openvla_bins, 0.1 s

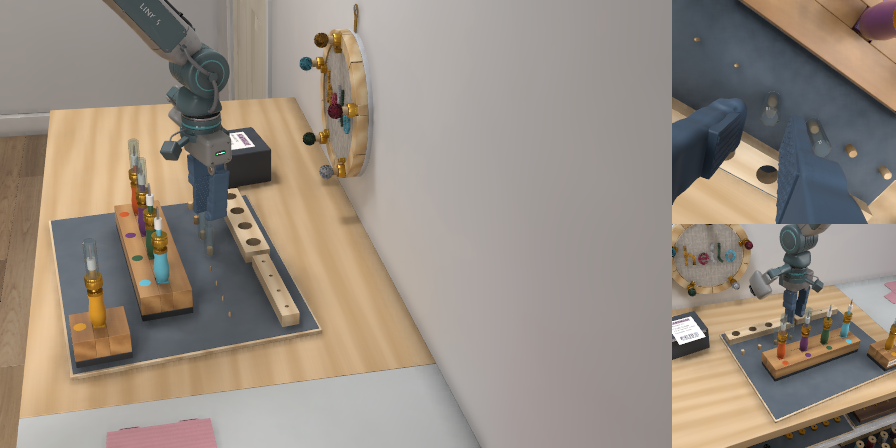R -226 -31 1464, -4 86 51, -60 -43 67, 28. Base. Camera 822, 4 -86 -51

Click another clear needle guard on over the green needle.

128 131 129 128 128 128 81 128 128 128
